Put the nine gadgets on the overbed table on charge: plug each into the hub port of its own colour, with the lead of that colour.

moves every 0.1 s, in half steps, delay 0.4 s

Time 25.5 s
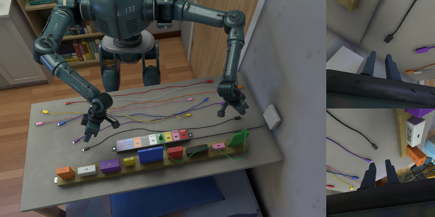C558 R415742364455586476509477403023e384674424 L586747401551586509453519586023e572676467

R499528499510480523500 L500516500520518487500e487518477
R500516500508484517500 L499510501517514490500e492520485
R500506500505490509500 Le495508494
R500502500
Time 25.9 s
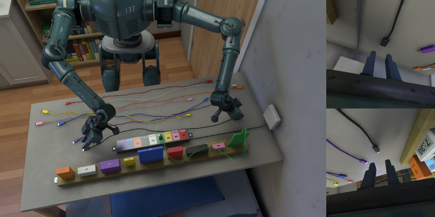C558 R410753362443578474531491405023e389681424 L587755402563577515469507595023e569680461

hold
L500502500500500500500
R500502500 L500504500
R500512500499500501500 L501512499
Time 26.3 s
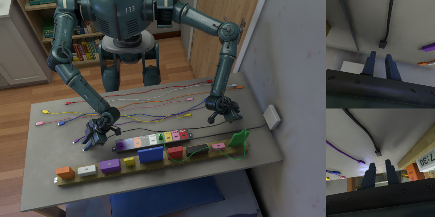C558 R410756362438573472541499409023e394684424 L587756402569571517477499597023e566683457

R500522500498500504500 L503522500
R500526500497500506500 L501528501500502500500
R500522500497500506500 L500526500
R501516501497500506500 L500518500
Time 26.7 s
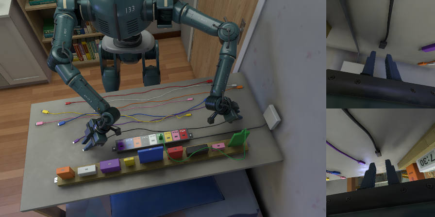C558 R410757362438573472541499409023e394685424 L587757402569571517477499597023e566683457

R500510500497500506500 L500508500
L500504500
L500502500501502499500
R501500501500500500477 L500502500501502499477
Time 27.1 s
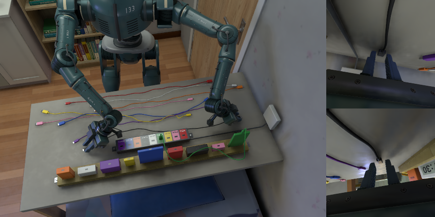C558 R410762362435570471541499409023e397689424 L587762402569571516478499598023e565685456

L500502500500500500500
R501502499
hold
hold
